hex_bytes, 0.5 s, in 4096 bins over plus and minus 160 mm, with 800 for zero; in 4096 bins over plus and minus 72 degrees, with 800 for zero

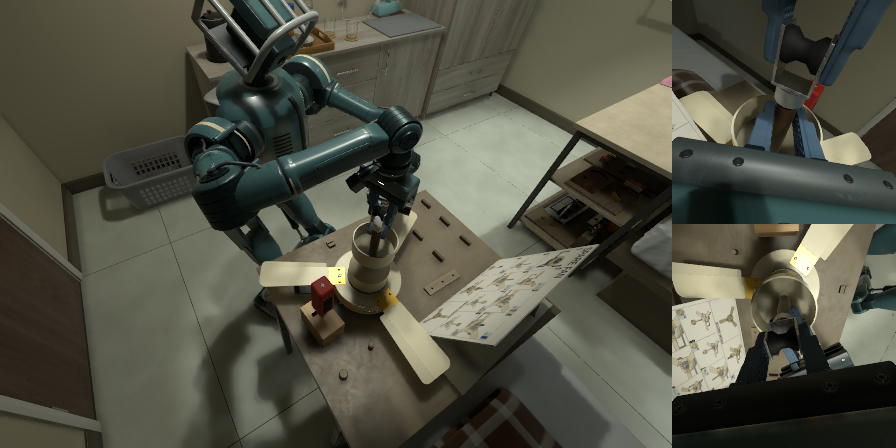R 117 497 446, 1 100 0, -75 1 66, 33. L 119 564 451, -38 32 -87, -92 1 40, 22. Base. Camera 1607, 3 77 64, 100 -4 0

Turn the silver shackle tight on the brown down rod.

8008008007FF8017F693C800800800800800800FFF800800800
